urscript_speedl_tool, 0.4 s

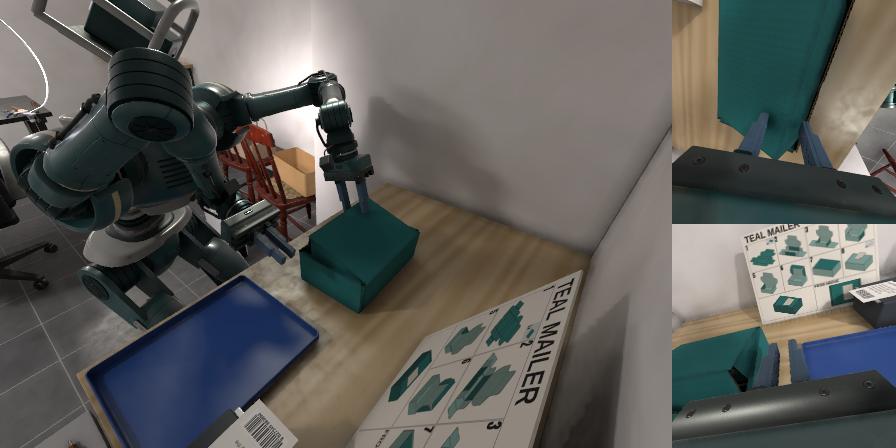R -92 385 462, 75 31 -59, -62 1 -78, 14. L 52 391 645, 24 95 -19, -75 31 58, 43. Base. Camera 512, 1 56 83, 100 -1 0

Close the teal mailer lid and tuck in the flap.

speedl(in_tool([0.000, 0.000, 0.000, 0.00, 0.00, 0.00]), a=5) # right
rq_move(222) # right
speedl(in_tool([0.000, 0.038, 0.001, -0.43, 0.00, 0.00]), a=5) # left
rq_move(69) # left
set_base([0.000, 0.000, 0.000])
